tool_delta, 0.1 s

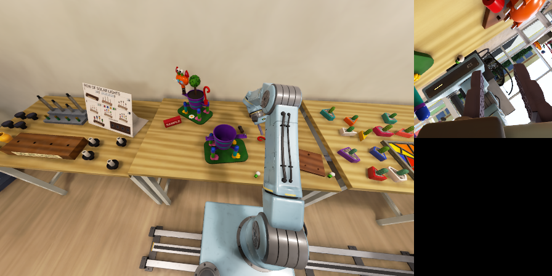R 311 578 507, 32 60 -74, 90 -43 4, 35. Base. Camera 693, 0 78 63, 100 0 0

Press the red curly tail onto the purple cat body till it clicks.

R513499510491502484500 B500500500
